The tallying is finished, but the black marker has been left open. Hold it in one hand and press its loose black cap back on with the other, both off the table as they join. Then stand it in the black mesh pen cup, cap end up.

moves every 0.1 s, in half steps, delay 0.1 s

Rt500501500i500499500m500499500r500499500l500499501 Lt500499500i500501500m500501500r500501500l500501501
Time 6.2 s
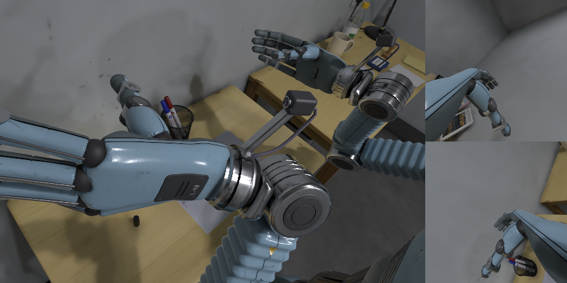C550 R545576380400495493492529595108t516523626i525655627m507655627r489656622l472656603e622634365 L477546294432498573568535564108t516477626i525345627m507345627r489344622l472344603e521625249

R498502496503498499500t500508502i500488500m500488500r500488500l501493503 L499504502497502501500t500492502i500512500m500512500r500512500l500508503
R494508491509496497500t500510502i500488500l500491503 L498514506493508503500t500490502i500512500l500509503
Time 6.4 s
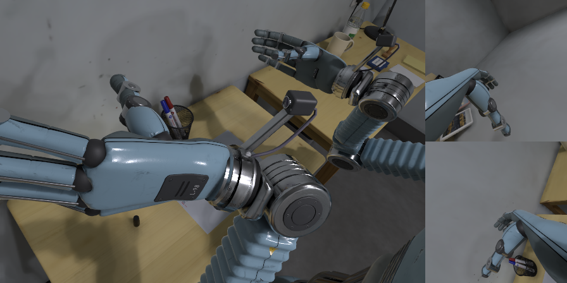C550 R545576380400495493492529596108t516524626i525654627m507654627r489655622l472655604e622634365 L477546294432498573568535564108t516476626i525346627m507346627r489345622l472345604e521625249

R489514485518492495500t500510500i500488500m500488500r500488500l500489501 L495526511487514505500t500490500i500512500m500512500r500512500l500512501
R483518479525488495500t500512500i500488500m500488500r500488500l500489499 L493536514478518507500t500488500i500512500m500512500r500512500l500511499
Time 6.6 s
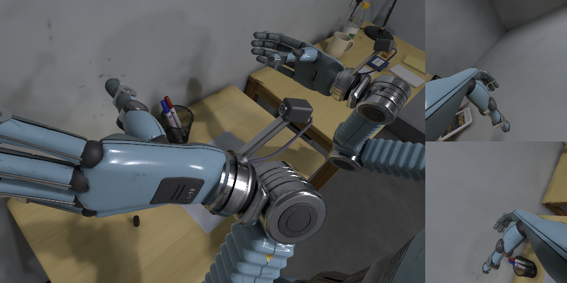C550 R544578379400497491490524597097t516531628i525644627m506644627r489645622l473647607e623635365 L476548295435500576570538560097t516469628i525356627m506356627r489355622l472353607e522626246

R479522474529486493500t500511499i500488500m500488500r500488500l500489499 L492542519476520507500t500489500i500512500m500512500r500512500l500511499
R478524473529486493500i500488500m500488500r500488500l500489500 L491544520474522509500i500512500m500512500r500512500l500511499e531514415
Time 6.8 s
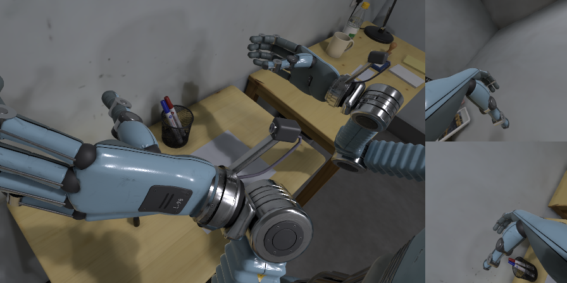C550 R542580376401500486486514598084t516536629i525636627m506636627r489637622l473639606e627637366 L476553297440506580573545551084t516464629i525364627m506364627r489363622l472362606e525629239

R478526473532486493500t500506499i500488500m500488500r500488500l500488500 L491546520474524509500t500494499i500512500m500512500r500512500l500512500e532504410
R478524473532484493500t500509500i500488500m500488500r500488500l500488500 L492548519474524509500t500496499i500512500m500512500r500512500l500512500e532498418
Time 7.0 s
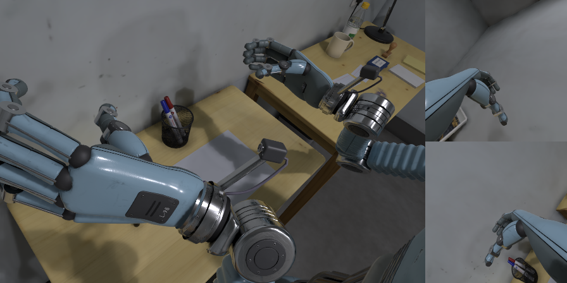C550 R539583373402504481481503598069t516543628i525629627m506629627r489629622l473632606e631638366 L475558300447512584575553540070t516458628i525371627m506371627r489371622l472369606e529631230

R478524473532484493500t500512500i500495500m500495500r500495500l500495500 L491548520474524509500t500490500i500505500m500505500r500505500l500505500
R476526471532486493500t500512500i500495500m500495500r500495500l500495500e532494517 L490546522474524509500t500489500i500505500m500505500r500505500l500504500
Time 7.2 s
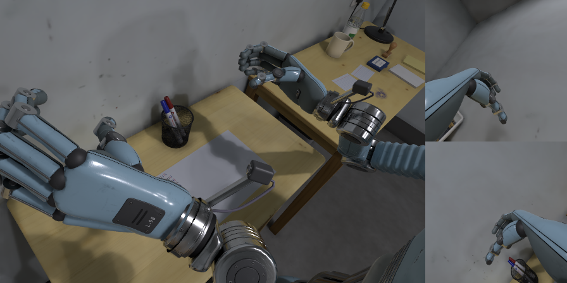C550 R537586369403510476475492596057t516547628i525621627m506621627r489622622l473624606e636639368 L474563302455519587576559527060t516455628i525379627m506379627r489378622l472377606e532631221

R477526470530486491500t500508500i500499500m500499500 L490544522476524507500t500488500
R477522470530484491500t500503500i500494500m500496500 L490546522476524507500t500499500i500501500m500501500
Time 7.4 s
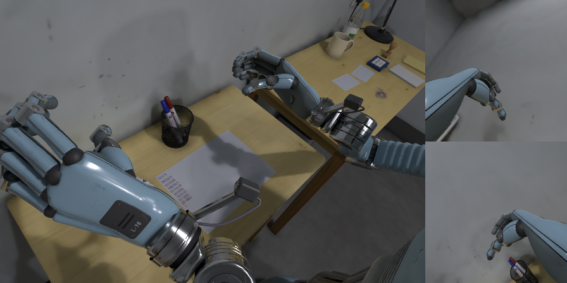C550 R534589366405516473470481593048t516555628i525619627m506620627r489620622l473622606e639639369 L473569305462526589576563514050t516448628i525381627m506380627r489380622l472378606e535629214

R478522473532484493500t500504499i500498500m500498500 L490546522474524509500t500496500i500505500m500503500
R478524473532484493500t500504500i500497500 L490546522473522508500t500496499i500501500m500501500
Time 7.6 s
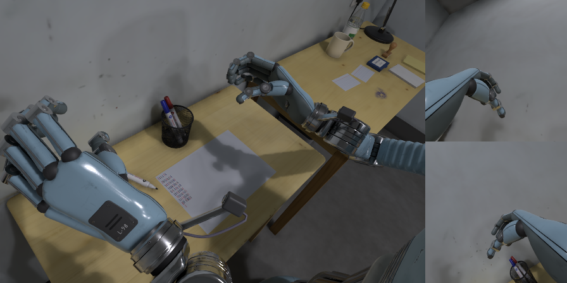C550 R531592363408522469464471588044t516557628i525617627m506618627r489618622l473621606e641638371 L472574308470533589575566501047t516445628i525382627m506381627r489381622l472379606e536626208

R476526471530484491500t500512499i499494499m500496499 L490544525473522508500t500496499
R476524471529486493500t500501500i500501500m500499500e506482519 L490546525474524509500t500499500i500499500
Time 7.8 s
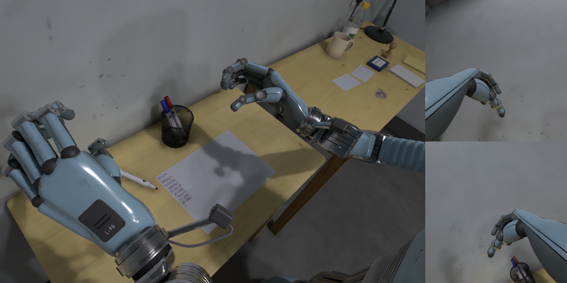C550 R529595359410529467458462582040t516560627i525616627m506617627r489618622l473621606e643636373 L472580310476542588572568487042t516442627i525384627m506383627r489382622l472379606e536620203

R476524471531486494500m500501500 L489546524474524509500t500498500i500499500
R477524470532484493500 L489546524474524509500
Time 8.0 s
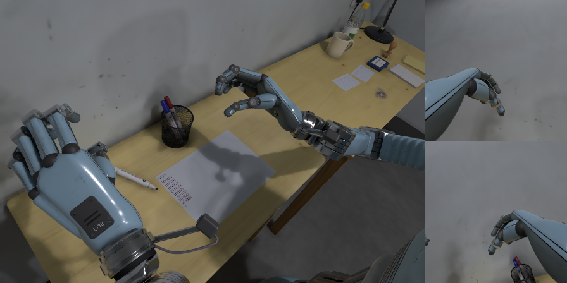C550 R526598356413535466452454575035t516564627i524615627m506616627r489618622l473621606e644635375 L471586313483549585568569474041t516441627i525383627m506383627r489382622l472379606e535614200

R477522470530484491500 L490544525473522508500
R477524470530486491500 L492544526473522508500
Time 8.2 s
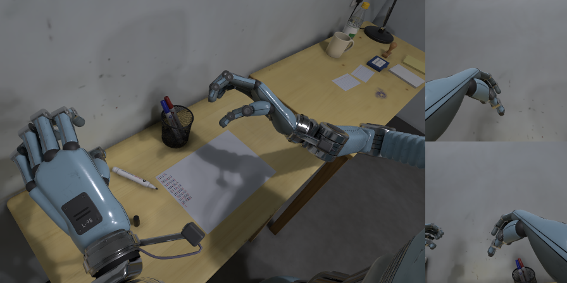C550 R524601353416542466447446565040t516561627i525617627m506617627r489618622l473621606e644633376 L470591316489557581563568461040t516439627i525383627m506383627r489382622l472379606e533607199

R477522470532486493500 L492544526474524509500
R477524470532486493500 L490546525474524509500
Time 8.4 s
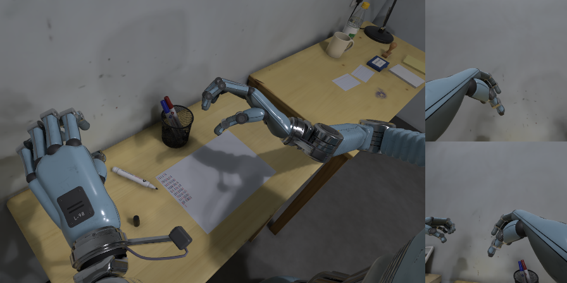C550 R521604349419548467442441556040t516561627i525617627m506617627r489618622l473621606e643630378 L469596318494565576556565449040t516439627i525383627m506383627r489382622l472379606e530599199

R475524469532484493500e484466520 L492546526473522508500
R475524469530484491500 L492544526473522508500
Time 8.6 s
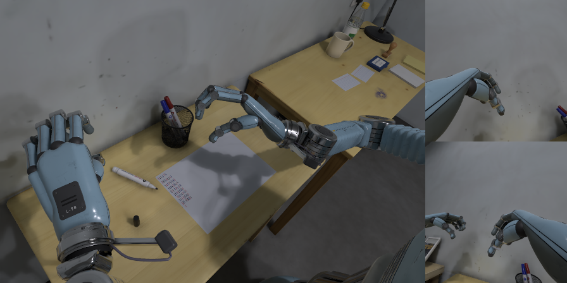C550 R519607346422554469437436545040t516561627i525617627m506617627r489618622l473621606e642628379 L468602321498572569549561438040t516439627i525383627m506383627r489382622l472379606e527592202

R477524470530486491500 L490544525474522509500
R477524470532486493500 L490544525474522509500
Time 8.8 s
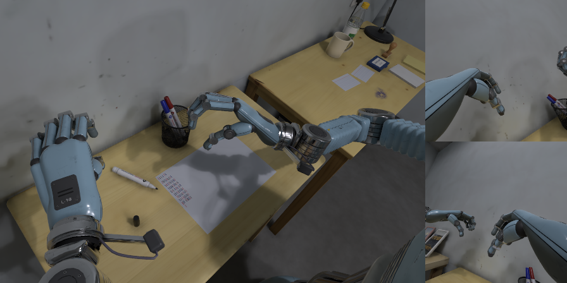C550 R516610342426560471433434533040t516561627i525617627m506617627r489618622l473621606e639624382 L468608324502579562541556428040t516439627i525383627m506383627r489382622l472379606e523586206

R477522467532484493500 L492546526474522509500
R477524467530484491500 L492546526473522511500
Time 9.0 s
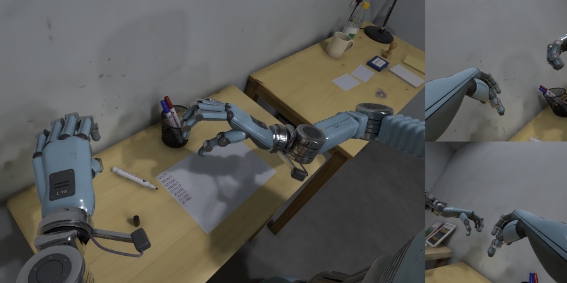C550 R513614339429566475430432521040t516561627i525617627m506617627r489618622l473621606e637621383 L467613326504584554533550420040t516439627i525383627m506383627r489382622l472379606e520582211

R477524467530486491500 L494548527473524508500
R477524467532486493500e462452510 L494548530473524508500
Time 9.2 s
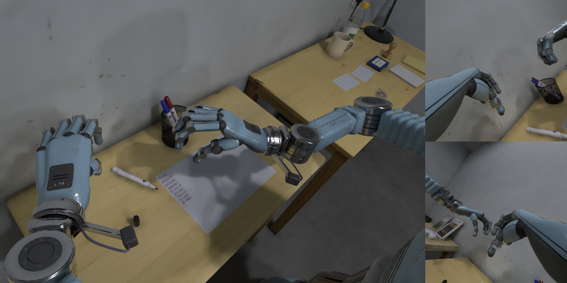C550 R511617336432571479427432509040t516561627i525617627m506617627r489618622l473621606e633617384 L466618328505589545523542412040t516439627i525383627m506383627r489382622l472379606e517581217

R475524466532484493500 L494546530474522509500
R475524469532484493500 L495546528473522511500
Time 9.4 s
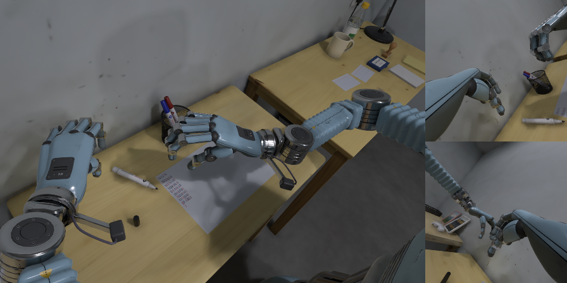C550 R508620332435575484425434496040t516561627i525617627m506617627r489618622l473621606e629612385 L465624331506594535513534407040t516439627i525383627m506383627r489382622l472379606e514582224

R477524467530486491500 L495546528473522511500
R477524467530486491500 L494548530474522509500
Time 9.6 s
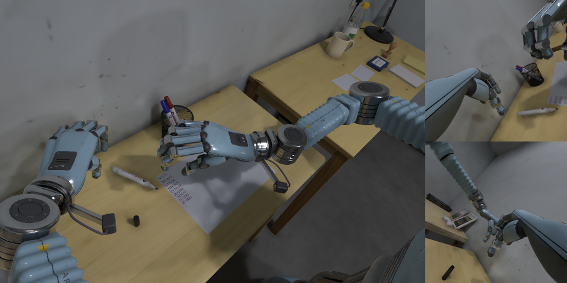C550 R505623329438578490424437484040t516561627i525617627m506617627r489618622l473621606e624607385 L464630334505597524504524403040t516439627i525383627m506383627r489382622l472379606e511583232

R478524465532484493500 L495548528474522509500
R478526465532486493500 L496544527474522509500
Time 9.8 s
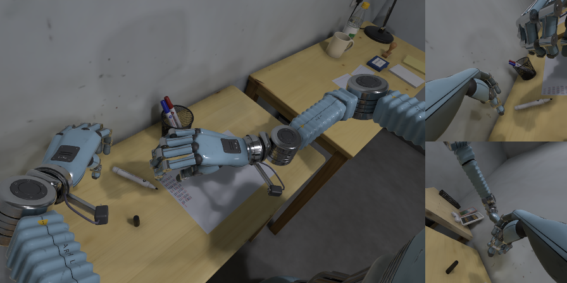C550 R503626326441581496423442473040t516561627i525617627m506617627r489618622l473621606e619602384 L463635337504599514495515401040t516439627i525383627m506383627r489382622l472379606e510584241

R477526467532486493500 L497534522480518508500
R477524467532486493500 L497526515487512505500
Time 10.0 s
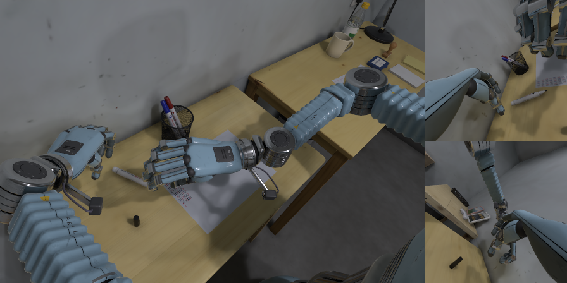C550 R500629322443582503423448462040t516561627i525617627m506617627r489618622l473621606e614597383 L463640339502600505486505401040t516439627i525383627m506383627r489382622l472379606e509586251

R478524465530486491500 L497514508492506504500
R479526466531486490500 L499504504496502502500
